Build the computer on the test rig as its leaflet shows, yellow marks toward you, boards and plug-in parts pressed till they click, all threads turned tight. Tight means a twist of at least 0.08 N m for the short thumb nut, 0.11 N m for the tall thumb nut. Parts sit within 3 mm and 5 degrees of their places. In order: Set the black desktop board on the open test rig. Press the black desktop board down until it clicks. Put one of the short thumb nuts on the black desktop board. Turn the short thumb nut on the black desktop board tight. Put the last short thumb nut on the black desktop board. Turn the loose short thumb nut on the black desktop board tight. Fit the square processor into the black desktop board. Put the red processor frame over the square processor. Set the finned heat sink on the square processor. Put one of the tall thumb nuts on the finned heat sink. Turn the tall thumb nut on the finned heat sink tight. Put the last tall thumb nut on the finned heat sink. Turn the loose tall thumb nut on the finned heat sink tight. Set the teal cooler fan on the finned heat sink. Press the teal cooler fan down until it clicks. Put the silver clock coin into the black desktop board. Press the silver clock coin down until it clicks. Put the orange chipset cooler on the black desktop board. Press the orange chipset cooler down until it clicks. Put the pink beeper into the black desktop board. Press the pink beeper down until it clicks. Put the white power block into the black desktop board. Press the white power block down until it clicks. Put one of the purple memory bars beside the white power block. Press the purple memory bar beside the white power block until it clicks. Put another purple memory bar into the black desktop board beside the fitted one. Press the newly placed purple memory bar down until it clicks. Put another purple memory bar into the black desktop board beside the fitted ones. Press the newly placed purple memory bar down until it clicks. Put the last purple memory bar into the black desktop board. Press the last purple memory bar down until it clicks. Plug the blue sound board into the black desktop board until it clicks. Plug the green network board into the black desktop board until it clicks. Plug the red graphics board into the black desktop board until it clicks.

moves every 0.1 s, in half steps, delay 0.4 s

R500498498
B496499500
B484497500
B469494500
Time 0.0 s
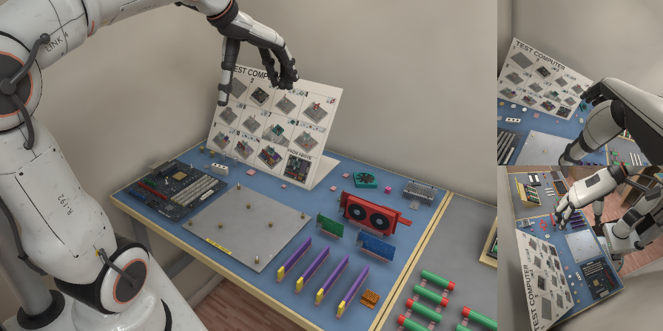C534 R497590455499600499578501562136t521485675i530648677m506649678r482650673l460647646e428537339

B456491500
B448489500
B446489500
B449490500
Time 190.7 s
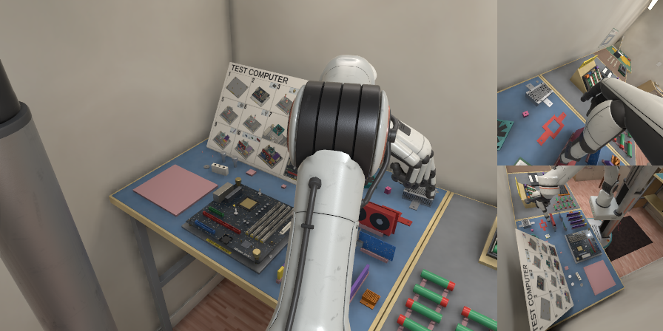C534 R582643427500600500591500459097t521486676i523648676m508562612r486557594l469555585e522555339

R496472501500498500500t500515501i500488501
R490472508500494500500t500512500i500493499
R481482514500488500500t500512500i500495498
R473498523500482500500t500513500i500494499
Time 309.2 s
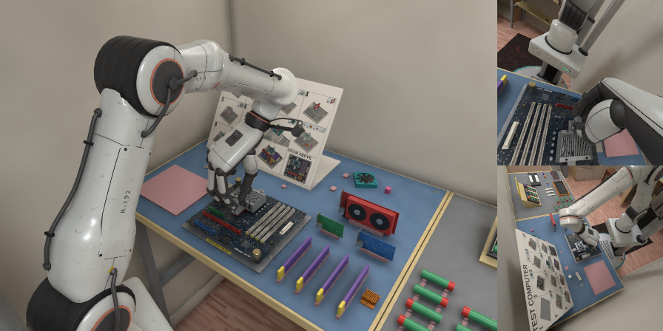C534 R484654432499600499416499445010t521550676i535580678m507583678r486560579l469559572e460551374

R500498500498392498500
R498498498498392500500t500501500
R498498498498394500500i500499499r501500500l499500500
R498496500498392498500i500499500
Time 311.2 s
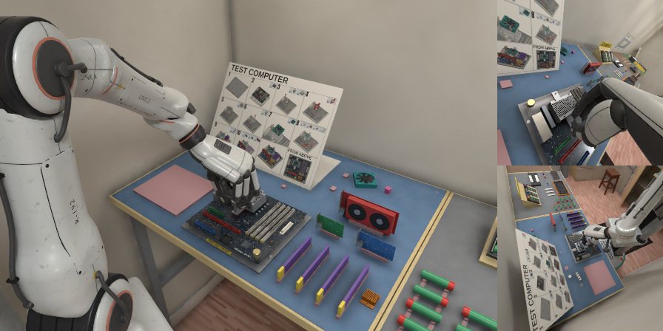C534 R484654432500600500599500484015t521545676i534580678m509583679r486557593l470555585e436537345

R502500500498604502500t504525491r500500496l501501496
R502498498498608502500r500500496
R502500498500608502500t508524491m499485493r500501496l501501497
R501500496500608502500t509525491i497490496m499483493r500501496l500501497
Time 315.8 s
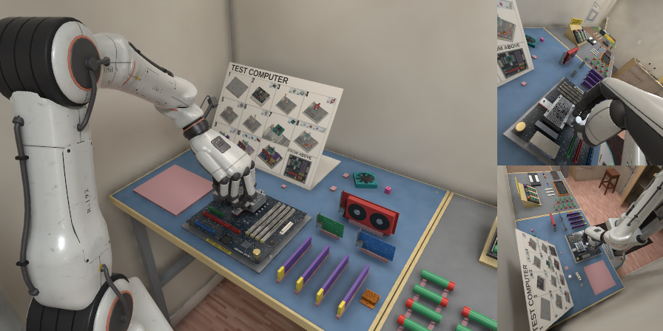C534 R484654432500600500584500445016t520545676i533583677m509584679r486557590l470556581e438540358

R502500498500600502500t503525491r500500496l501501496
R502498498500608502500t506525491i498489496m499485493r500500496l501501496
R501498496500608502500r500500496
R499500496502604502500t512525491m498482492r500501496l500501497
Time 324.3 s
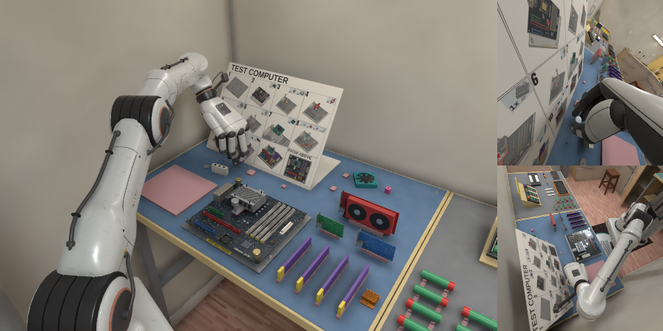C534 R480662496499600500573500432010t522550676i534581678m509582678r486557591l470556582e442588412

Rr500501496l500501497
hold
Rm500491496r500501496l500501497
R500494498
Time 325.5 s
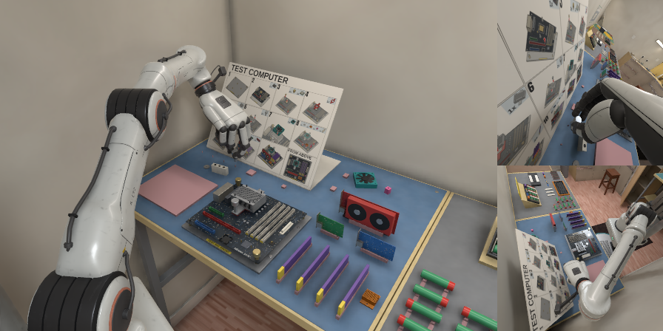C534 R481653494499600500581500441010t522550676i534580677m509582678r486560579l469559572e442578407

R523486442502448498500i498489496
R521488439500444500500m500494498
R524490438500444500500
R524490436500442498500
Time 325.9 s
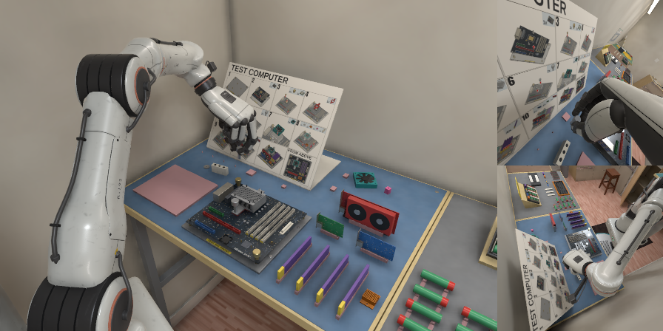C534 R486648484499600500595501470008t522551676i534583678m508578676r485561579l469559572e441557389

R527490434500442498500t504516495i496486495m500499500
R527490432500444498500
R530496429500446500500
R527506432502454500500
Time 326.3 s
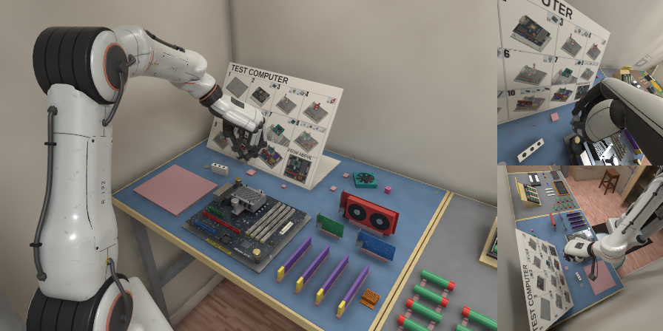C534 R492646471499600500599501514005t519553676i535584679m508574675r485561579l469559572e441543367

R524514446502464498500
R513520468500478498500
R505520489500492500500
R501514496t505516495m500501500
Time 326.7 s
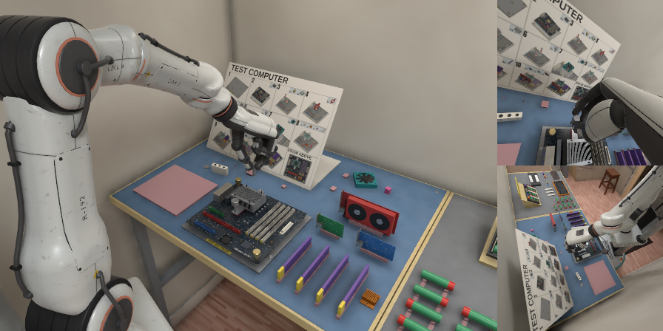C534 R498646457499600499586501552005t519552676i534584679m508573675r485561579l469559572e440537348

hold
hold
Rt505515495
Rt505510497i498488496m501503501
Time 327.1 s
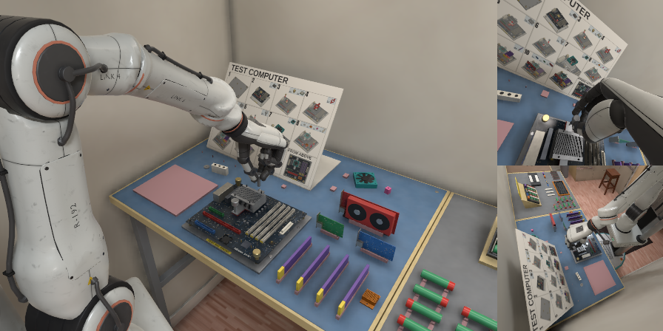C534 R499650453500600500580500561005t520552676i534584679m508574675r485561579l469559572e440537345

hold
Ri497486495
hold
hold
R501500496504500501500
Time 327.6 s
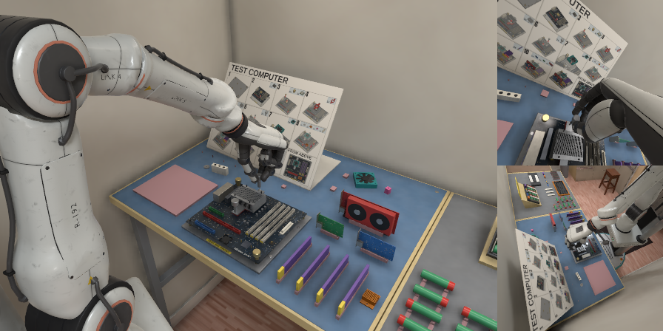C534 R499650452500600500580500560006t520553676i535585679m509575675r485561579l469559572e440537345

R504502493506500501500
R504504491508500502500
R502506492507500504500
R501512494t505510497m500503502
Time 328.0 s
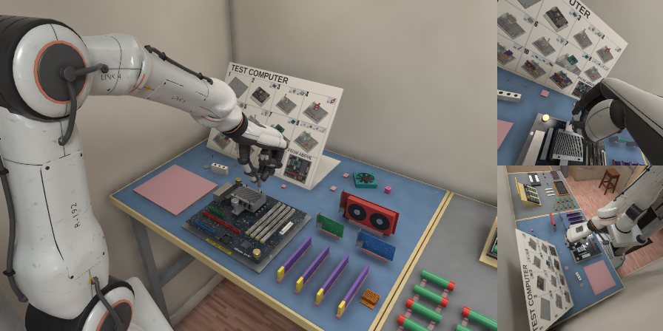C534 R499650452499600501580500560006t520553676i535584679m509575675r485561579l469559572e440537345

R500514498502500500500
R500508498
hold
Rt506513497i497485495m500501501
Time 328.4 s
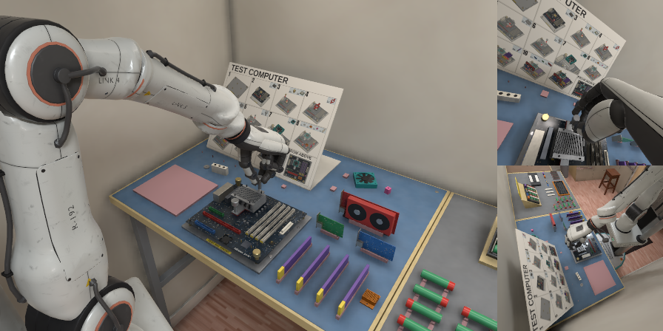C534 R500652451497600505580499560006t520552676i535584679m509575675r485561579l469559572e440537344

Rt506511497i497486495m500502501
Rt506513496i496485495
Rt506515495i496484494m501501500
Rt507517495i496483494m501500500
R500500500i497484494
Rt507516495i497485495
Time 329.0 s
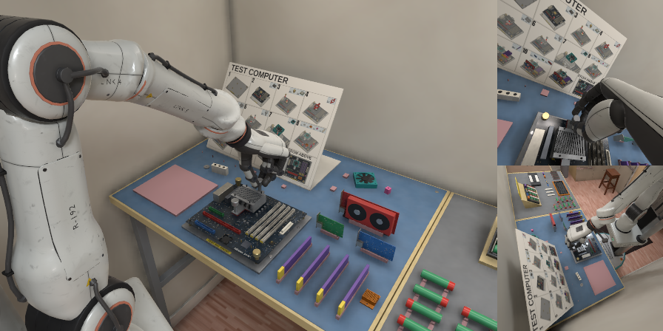C534 R500654451498600505580499560006t520552676i535584678m508575676r485561579l469559572e440537344

R498500500500504500500i497484494
R498500500500512500500
R498502500500528502500
R498502502499552504500
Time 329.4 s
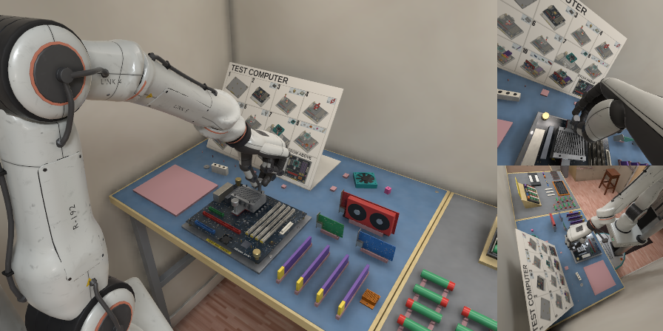C534 R500654451498600505580499560006t521552676i534584679m509575676r485561579l469559572e440537344

R496502501497574503500
R495502503497586503500
R497500503497592505500
R499500504497594505500
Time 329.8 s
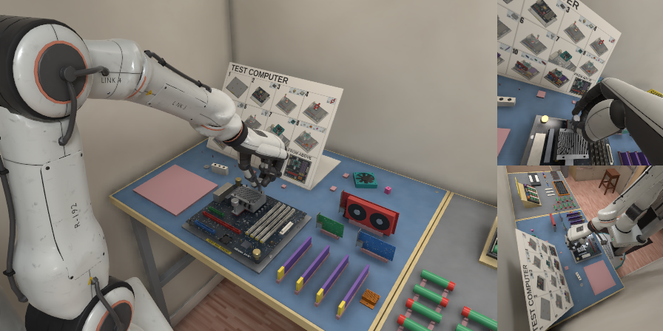C534 R500654451497600506588500547006t521552676i535584678m509575676r485561579l469559572e440537345

R499502504497598505500t507517495i496483494m500501501
R499502504496600507500
R501502504496600507500
R503502505496600507500t508517494i496485494
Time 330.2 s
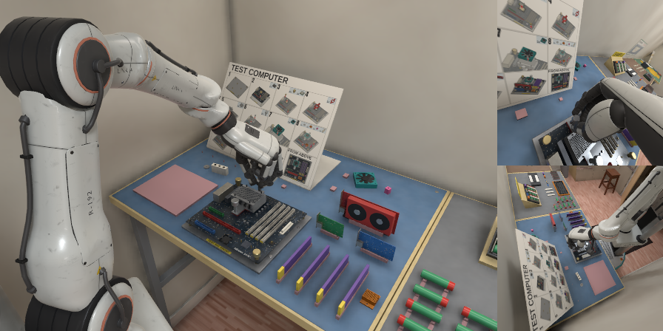C534 R499654451498600506597503475006t521551676i535583678m509575676r485561579l469559572e442541362

R503502503498600508500
R503502503498600508500
R506502501498598508500
R506502501500598508500
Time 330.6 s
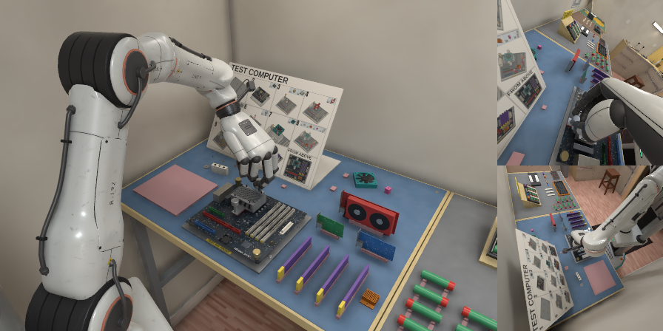C534 R499653452499600506561505421006t520551676i534583678m509575676r485561579l469559572e447549377

R506502499500598508500
R506502499500600508500
R509504498501598506500
R507502495501596506500
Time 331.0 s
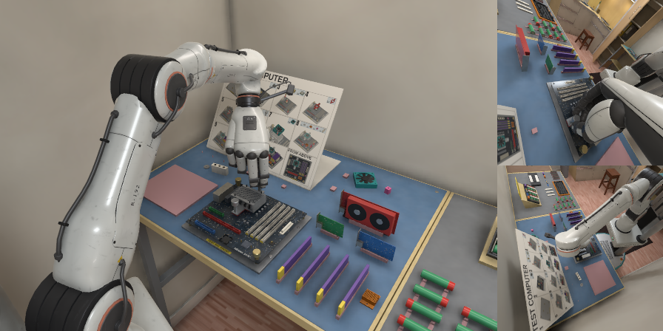C534 R499653453499600505481505402006t521552676i534584678m509575676r485561579l469559572e460564392

R507502495503590507500
R505502495503558505500
R505502495503522503500
hold
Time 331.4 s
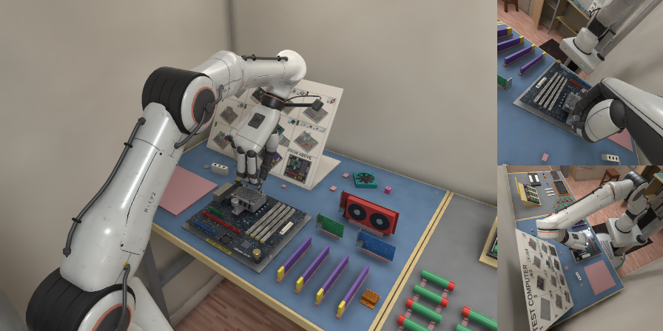C534 R499653454499600504420501440006t521552676i534584678m509575676r485561579l469559572e470567390

hold
hold
hold
hold
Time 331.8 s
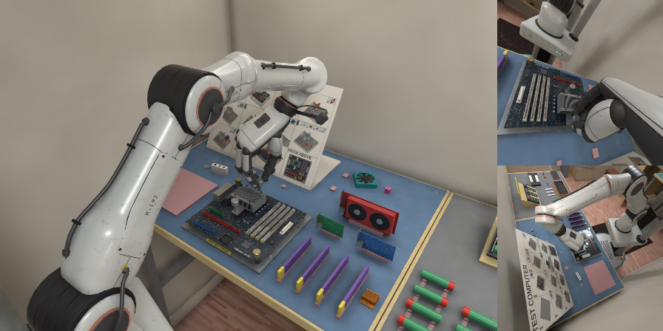C534 R500653454498600505407500463006t522552676i534585678m509575677r485561579l469559572e472565386

R501502496495498497500t504509497i498490497
R500502498489494495500t501502500i500498500
R503502497493484496500t500499500i500501500m500501500
R503500495498472500500t500499500i500501500m500502500
R502500492500448500500t500498499i499501499m500503500
R502498492498424498500t500498500i500502500m500504501
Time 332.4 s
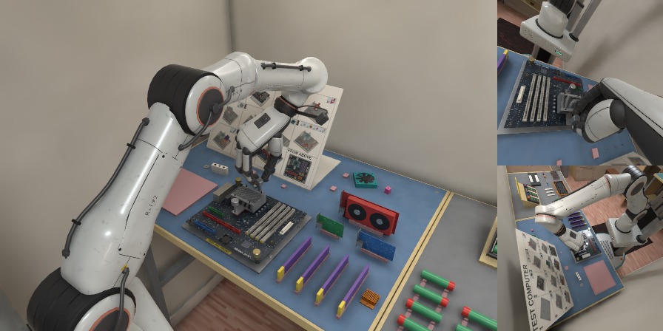C534 R500653454499600502408500461007t522551676i534585678m509575676r485561579l469559572e472567388

R502496492498410498500t500497500i500503500m500505501
R501496494498402498500t500498500i500502500
R501498494498396498500t500499500i500499500m501502500
R499498496498390498500i500498500
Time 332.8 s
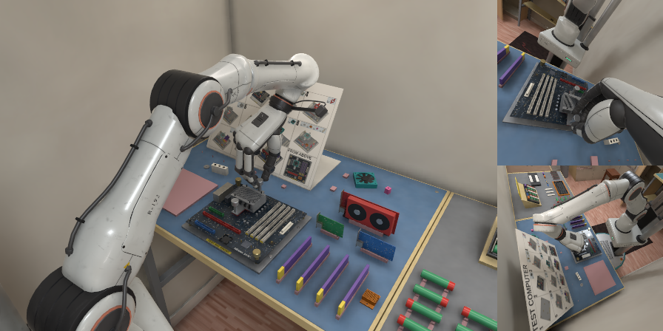C534 R500653454499600501419499441010t521550676i534587678m508576676r485561579l469559572e471569391

R499496496497386497500i500498500m501499499r501500500l499500500
R500496498499388496500
R498496498501386496500t500501500
R498496498500388498500m500498499
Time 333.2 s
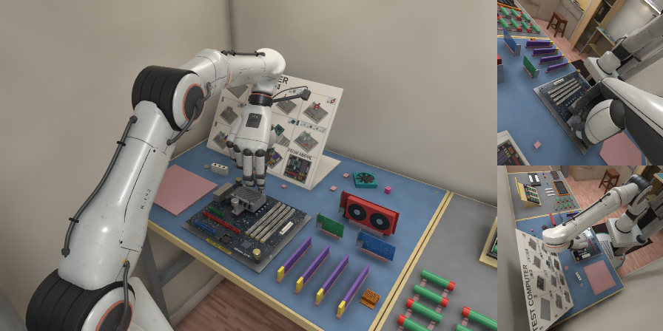C534 R500653453498600501489501401017t521547676i534589678m509582677r485561579l469559572e458564392

R498496498500394498500r499500500l501500500
R497496497500400498500t500502500
R497496497502402498500m499498500
R498496498502404498500t500502499m499498500
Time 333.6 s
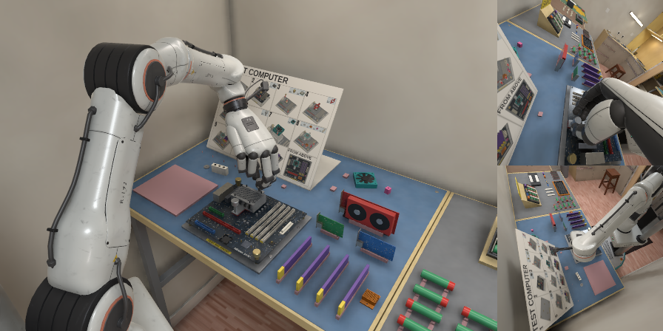C534 R500653453498600500568501427016t521547676i534587678m509582677r486561579l467559572e447550378

R499496496502406498500t500502499m499497500
R499498496504418499500
R499498496504432501500m500498499
R498500498504444501500
